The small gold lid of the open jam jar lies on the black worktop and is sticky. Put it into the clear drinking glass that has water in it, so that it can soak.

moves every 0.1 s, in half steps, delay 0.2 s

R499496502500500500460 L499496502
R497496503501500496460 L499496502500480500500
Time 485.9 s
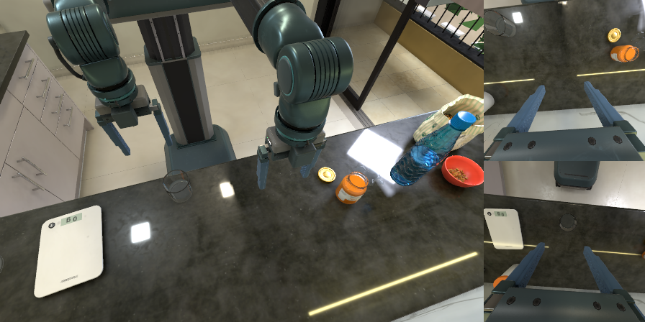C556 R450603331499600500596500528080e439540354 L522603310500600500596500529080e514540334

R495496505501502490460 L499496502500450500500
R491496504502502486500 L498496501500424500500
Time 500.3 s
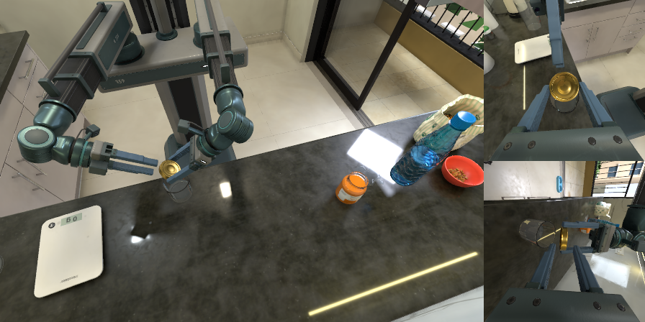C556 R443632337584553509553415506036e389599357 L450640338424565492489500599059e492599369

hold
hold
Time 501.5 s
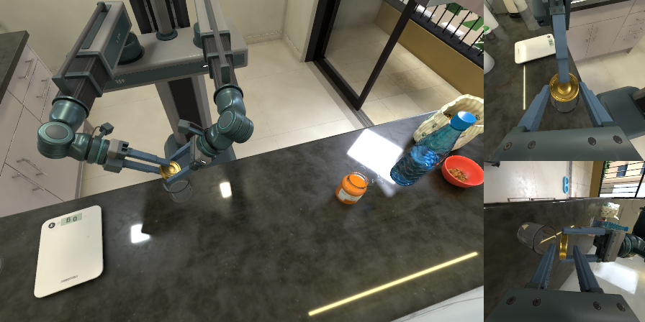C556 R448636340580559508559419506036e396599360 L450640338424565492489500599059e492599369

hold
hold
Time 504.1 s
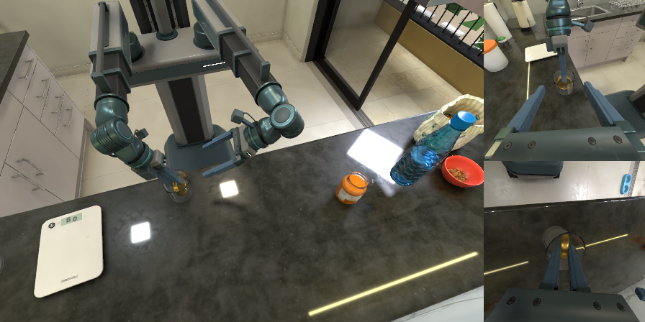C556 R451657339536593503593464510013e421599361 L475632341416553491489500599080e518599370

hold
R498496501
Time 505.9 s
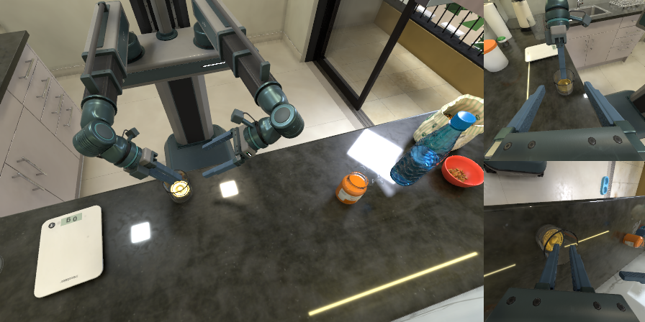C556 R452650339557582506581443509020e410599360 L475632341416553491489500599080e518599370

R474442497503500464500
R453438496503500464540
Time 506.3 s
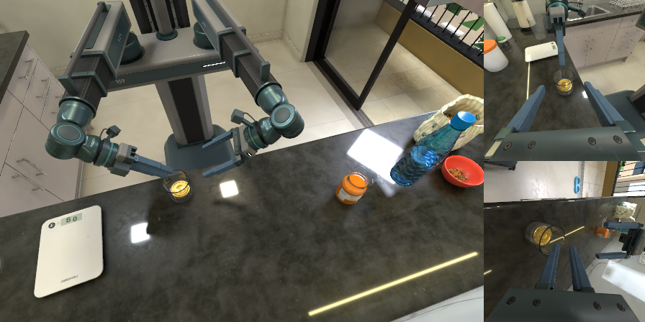C556 R446639338577563508563422507020e395599358 L475632341416553491489500599080e518599370

R427440495504500470540
R445456496504498478540
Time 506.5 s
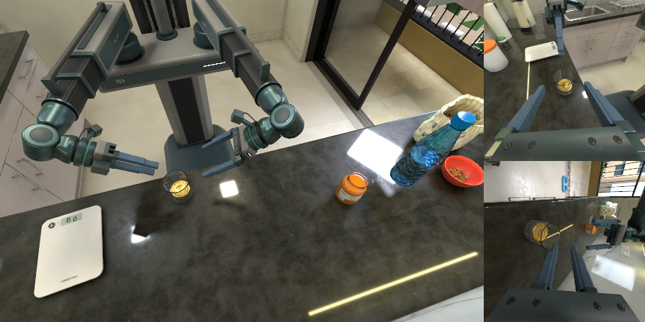C556 R438632337585552508552415506040e385599357 L475632341416553491489500599080e518599370

R476478498501498490500
R498492501
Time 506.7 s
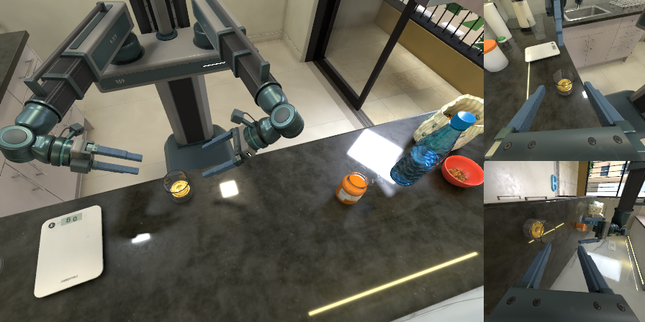C556 R431627337589544509544410505068e377599356 L475632341416553491489500599080e518599370

hold
hold
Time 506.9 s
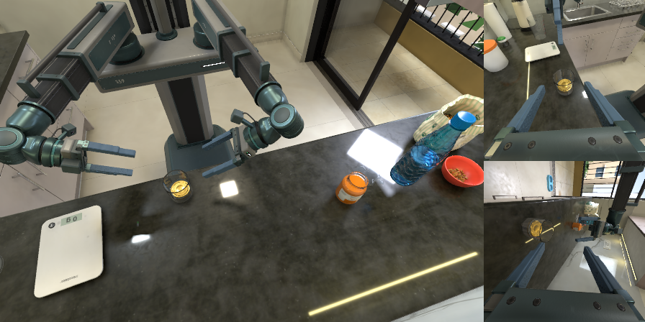C556 R431626336590543510543410505080e376599356 L475632341416553491489500599080e518599370

hold
hold
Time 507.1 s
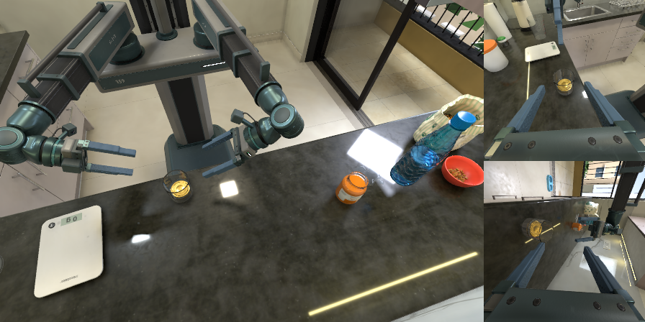C556 R431626337590543510543410505080e376599356 L475632341416553491489500599080e518599370

hold
hold
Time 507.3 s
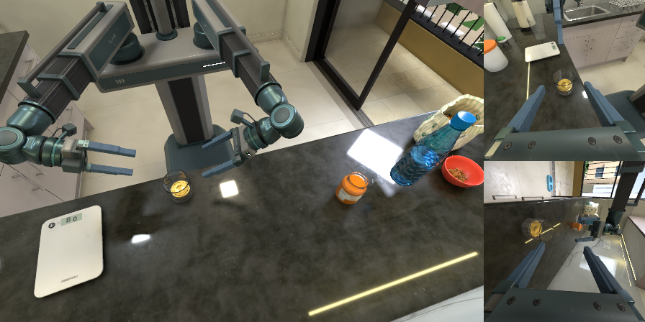C556 R431626337590543510543410505080e376599356 L475632341416553491489500599080e518599370

hold
hold
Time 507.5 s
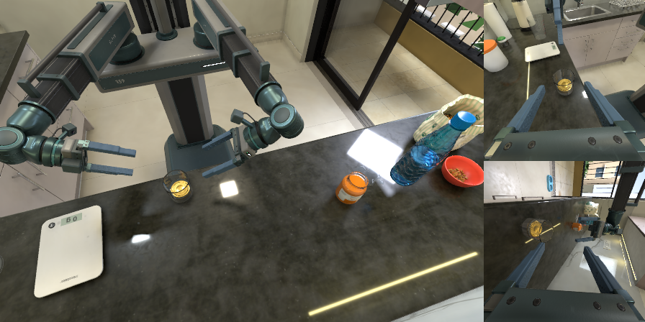C556 R431626337590543510543410505080e376599356 L475632341416553491489500599080e518599370

hold
hold
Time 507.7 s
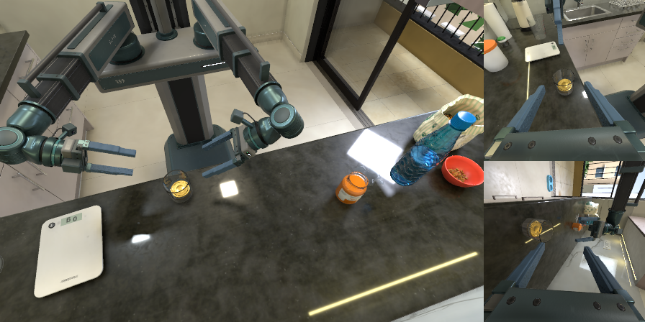C556 R431626337590543510543410505080e376599356 L475632341416553491489500599080e518599370

hold
hold
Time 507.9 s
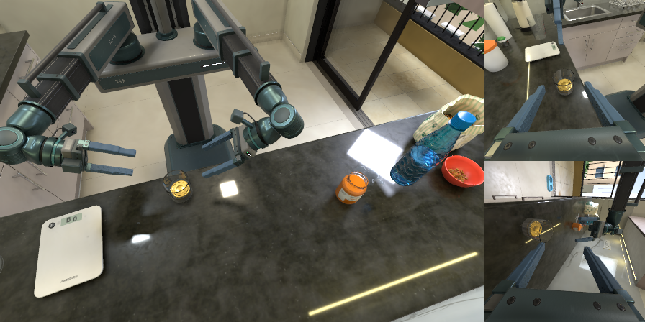C556 R431626337590543510543410505080e377599356 L475632341416553491489500599080e518599370

hold
hold
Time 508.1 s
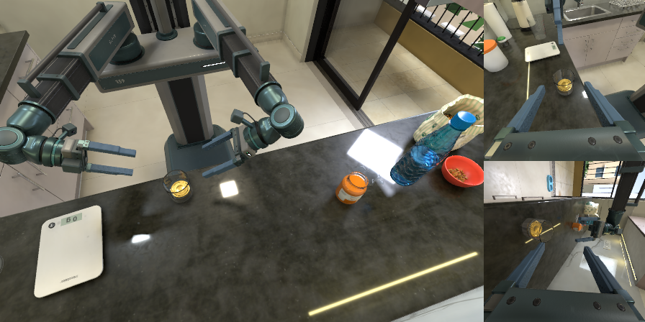C556 R431626337590543510543410505080e377599356 L475632341416553491489500599080e518599370

hold
hold
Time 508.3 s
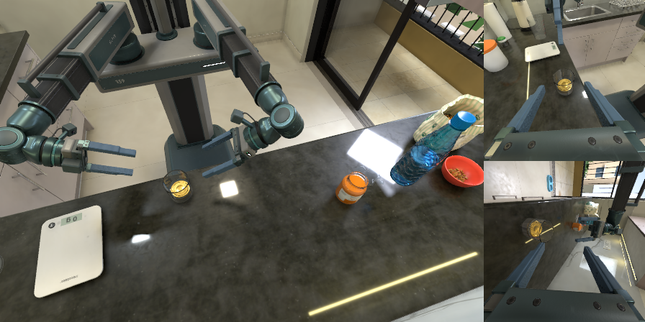C556 R431626337590543510543410505080e377599356 L475632341416553491489500599080e518599370

hold
hold
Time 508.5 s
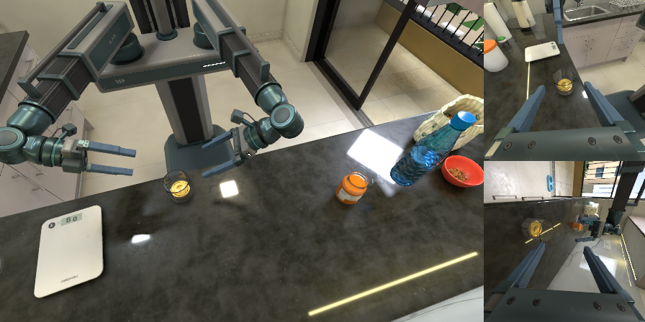C556 R431626336590543510543410505080e377599356 L475632341416553491489500599080e518599370

done
